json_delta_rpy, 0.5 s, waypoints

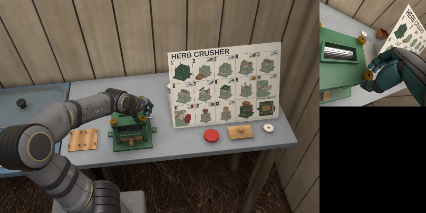R 411 -107 148, 1 0 -100, 76 -65 0, 31, tips 13 18 104, 18 61 105, 3 61 105. Base. Camera -266 -168 956, 66 0 -75, -6 -100 -5

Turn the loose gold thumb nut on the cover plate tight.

{"arm": {"position": {"x": -1.9, "y": -1.3, "z": -6.3}, "rotation": {"roll": -0.2, "pitch": 0.5, "yaw": 55.1}, "grip": 0.39, "thumb": {"thumb_x": -0.2, "thumb_y": 0.1, "thumb_z": 0.0}, "index": {"index_x": 0.0, "index_y": 0.7, "index_z": 0.0}, "middle": {"middle_x": 0.0, "middle_y": -0.2, "middle_z": 0.0}}, "base": {"forward": -0.3, "left": 0.0, "turn_left": 0.0}}
